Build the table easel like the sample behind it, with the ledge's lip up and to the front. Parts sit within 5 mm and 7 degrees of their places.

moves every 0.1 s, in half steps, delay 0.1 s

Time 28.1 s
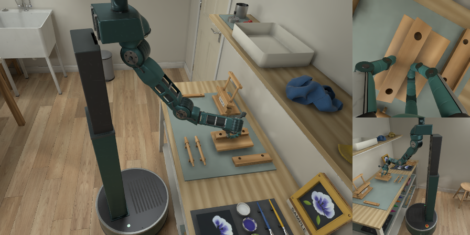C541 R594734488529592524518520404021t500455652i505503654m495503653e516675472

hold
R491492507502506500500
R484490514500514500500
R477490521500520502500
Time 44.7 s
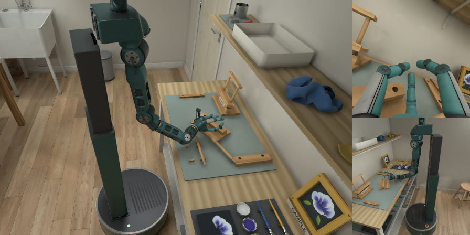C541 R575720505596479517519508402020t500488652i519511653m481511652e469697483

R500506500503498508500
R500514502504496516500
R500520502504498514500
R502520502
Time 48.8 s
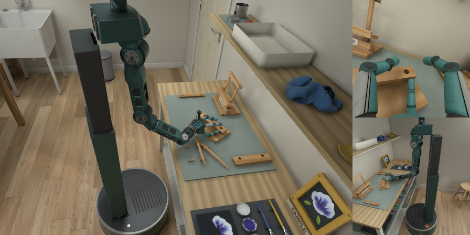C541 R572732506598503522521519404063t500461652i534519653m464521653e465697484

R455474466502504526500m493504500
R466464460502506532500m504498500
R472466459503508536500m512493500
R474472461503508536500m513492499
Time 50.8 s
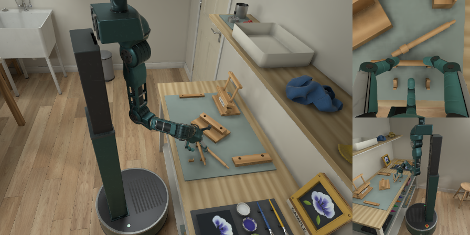C541 R544740469540591508472520406061t500461652i534519653m466520652e461697484

hold
hold
hold
R498490500501500504500
R498480500499502510500
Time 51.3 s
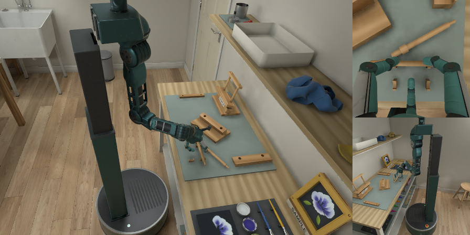C541 R544740469540591508472520406061t500461652i534519653m466520652e461697484

R502484502498502512500
R505494503498500514500
R506508503497500510500
R506518501
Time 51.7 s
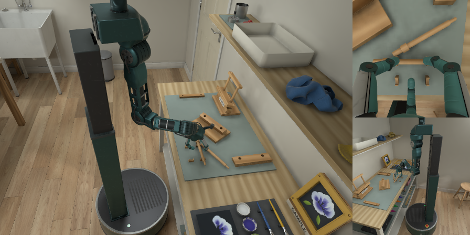C541 R544737469531595506469516406061t500461652i534519653m466520652e464697482

R502514500
R500504500
hold
hold
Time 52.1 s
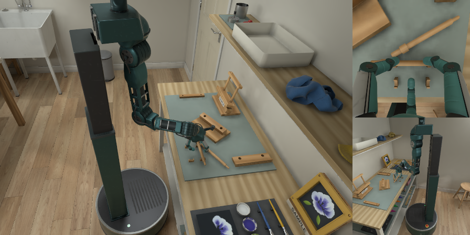C541 R545740469530595506469515406061t500461652i534519653m466520652e465697481

hold
R504512501t500505500i495497500m504498500
R506522501
R508526501t500505500m504498500
R508526501t500502500i497498499
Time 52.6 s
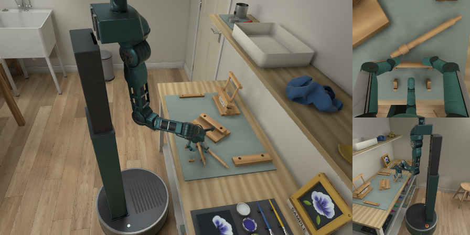C541 R545742469530595506469515406055t500465652i531518653m468518652e465697481

R508522501t500506498i491495497m508495498
R506514501t500501500i498499500m501499500
R502506500t500499501i502501501
Rt500497501
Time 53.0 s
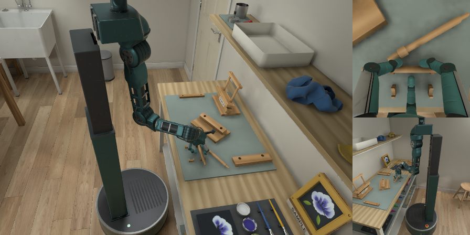C541 R547747469530595506469515406043t500469651i524514651m474515651e466697481

hold
hold
Rt500511500i490494500m509495501
Rt500512500i490494500m507496502
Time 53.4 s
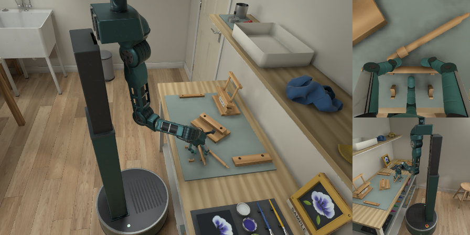C541 R547747469530595506469515406049t500467652i528516653m472516652e466697481

Rm507496502
Rm508495501
Rm509495499
Rm510494498
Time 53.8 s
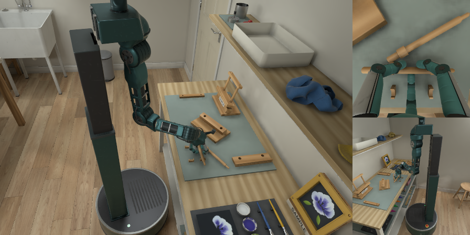C541 R547747469530595506469515406027t500478652i519511653m481511654e466697481

Rm509495498
Rm511493497
Rt500501500m512493496
Ri499499499
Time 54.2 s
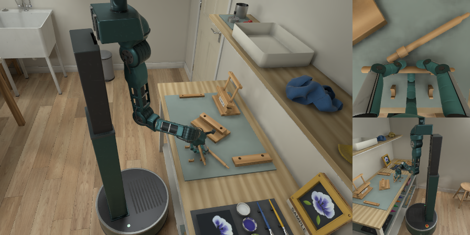C541 R547747469530595506469515406024t500478653i519511653m485509655e466697481

Rt500502500
Rt500503499i498499498
Ri497498498
R500494500
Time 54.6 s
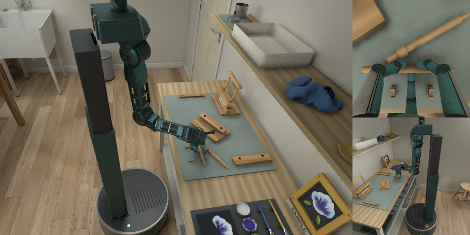C541 R547747469530595506469515406024t500478653i519511652m485508655e466697481

R500486500
R500472500
R500464500
R500462500
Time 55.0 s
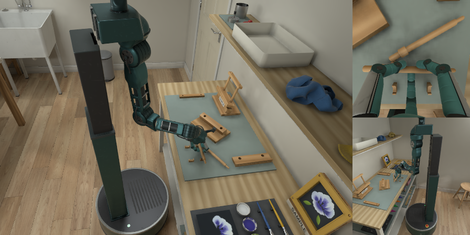C541 R547742469530595506469515406024t500478653i519511652m485509655e466697481

R500466500
R500480500
hold
hold
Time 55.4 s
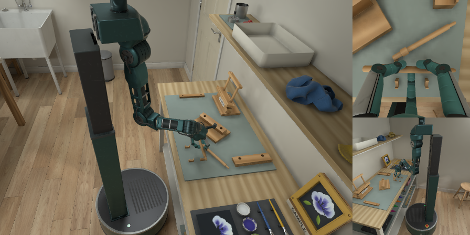C541 R547737469530595506469515406024t500478653i519511652m485509655e467697480

R505492507494502499500
R510484515485502496500
R513476522479502495500
R516472526477502495500
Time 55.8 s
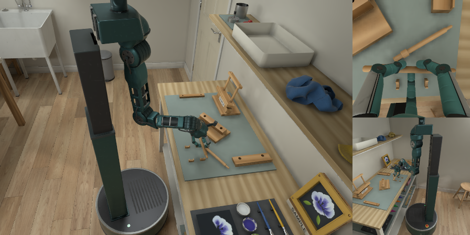C541 R548735471532595500468511406024t500478653i519511652m485509655e466697481

R520466532471504494500
R523464533467506492500
R523462537464506491500
R525464537464504491500
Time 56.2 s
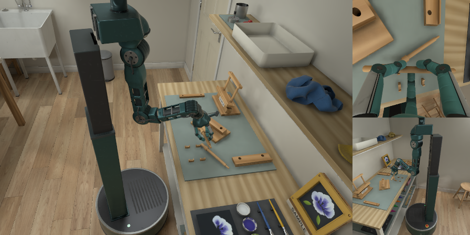C541 R553727477536590475465489407024t500478653i519511652m485509655e465697483

R525466537464504491500
R525468535464506491500
R525470537464506491500
R525472537465504493500
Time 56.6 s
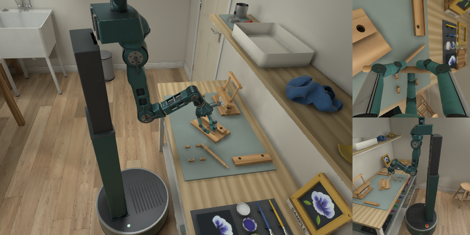C541 R559719485540577451460467415024t500478653i519511652m485509655e469697486

R525474535463504493500
R525476535462506491500
R525478535464506491500
R525480535465504493500
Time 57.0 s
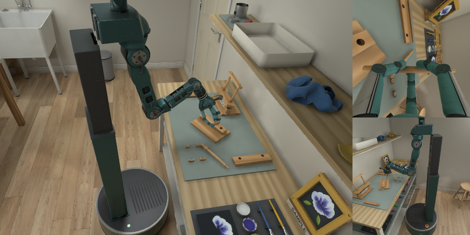C541 R564713492542558430454447429024t500478653i519511652m485509655e476695492

R525482535465504493500
R525484535464506491500
R523486533464506491500
R525488533465504493500
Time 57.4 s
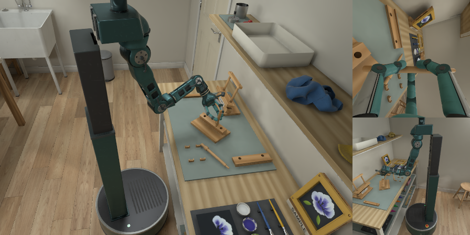C541 R570709500541534415447433448024t500478653i519511652m485509655e483692501

R524494529469504494500
R520502526473504494500
R515514518481502496500
R510522513492500499500
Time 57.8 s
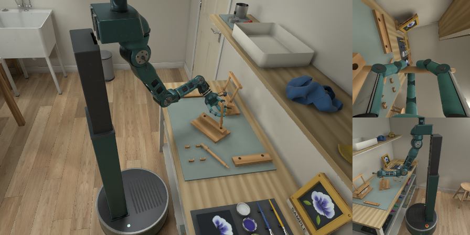C541 R575708506540511409442426466024t500478653i519511652m485509655e490688509

R505516505
hold
hold
R500500498500500500500
hold
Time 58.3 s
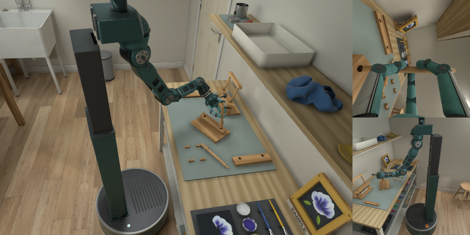C541 R576710507540509409442425467024t500478653i519511652m485509655e492686511

hold
R500504502
R500508502
R500510502500500498500
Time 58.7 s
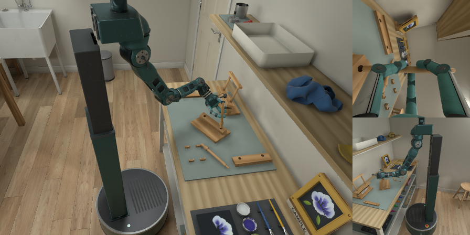C541 R576711507540509409442425468024t500478653i519511652m485509655e492686511

R502510502
R502512502
R502514502
R505520503
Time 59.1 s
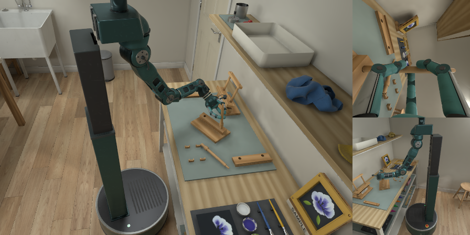C541 R576713507540509409442425468024t500478653i519511652m485509655e493686512

R505526505
R505526503
R502522502
R502512502
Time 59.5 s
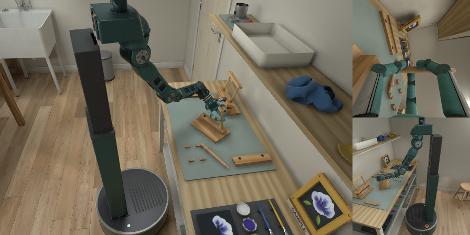C541 R577718508540508409442425468024t500478653i519511652m485509655e495684514

R500504500
hold
hold
hold
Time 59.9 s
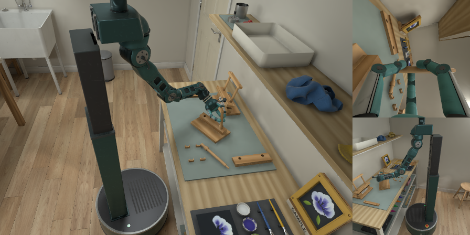C541 R577719508540509409442426468024t500478653i519511652m485509655e495684514

R500500502t500500499i500500501m508495497
Rt500500499i500500501m503498499
Rt500499500i501500500m499500500
R500498500
Rt500498500i502501499m499501499
Rt500497500i503502499m498501499
Rt500494500i506503500m495503499
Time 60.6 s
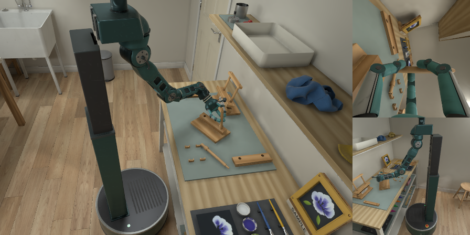C541 R577719508540509409442425468028t500476652i520512652m483510656e495684514

Rt500490500i510506500m487507497
R494498513t500486500i514508501m484509498
R485498526
R463498523508504501500t500495500i506503500
